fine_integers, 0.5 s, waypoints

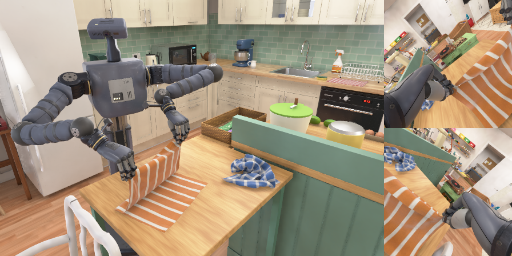R 642 -151 186, 16 19 -97, 76 60 24, 0, tips 15 40 125, 21 51 126, 5 50 125, -12 47 122, -28 49 109. L 500 114 185, 24 -2 -97, -96 -14 -23, 0, tips 14 -40 125, 21 -52 126, 5 -51 127, -12 -47 121, -28 -49 109. Base. Camera 1397 -353 679, -79 47 -40, 52 85 -2
64186,-15125,18647,13239,27591,3690,0,1459,3996,12492,2094,5141,12591,484,5013,12536,-1244,4717,12190,-2782,4923,10917,49981,11375,18529,-22475,19587,-2869,0,1445,-4005,12476,2133,-5184,12611,517,-5125,12681,-1228,-4731,12113,-2770,-4900,10874,0,0,0

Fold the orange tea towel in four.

67751,-13122,14944,13654,27542,3294,0,1903,7120,11040,1928,3324,11820,500,4230,12148,-1244,4710,12190,-2777,4949,10915,53523,13299,14846,-22650,19714,-2660,0,1892,-7004,11064,1868,-3319,11830,497,-4211,12150,-1228,-4726,12114,-2762,-4887,10868,-5,0,2
